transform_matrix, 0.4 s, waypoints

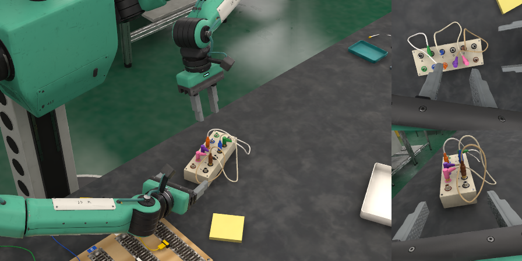R 540 18 60, -26 92 -29, 96 27 0, 88. L 498 138 180, 25 -2 -97, -7 -100 0, 40. Camera 1298 -753 1103, -53 56 -63, 73 68 0
right matrix: -0.081 0.963 -0.259 0.540 0.283 0.271 0.920 0.018 0.956 0.001 -0.294 0.060; gripper: 0.088
left matrix: 0.966 -0.068 0.251 0.498 -0.066 -0.998 -0.016 0.138 0.251 -0.001 -0.968 0.180; gripper: 0.040

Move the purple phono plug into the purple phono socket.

right matrix: -0.084 0.961 -0.264 0.545 0.289 0.277 0.916 0.000 0.954 0.000 -0.301 0.077
left matrix: 0.963 -0.067 0.260 0.499 -0.064 -0.998 -0.019 0.139 0.261 0.002 -0.965 0.184
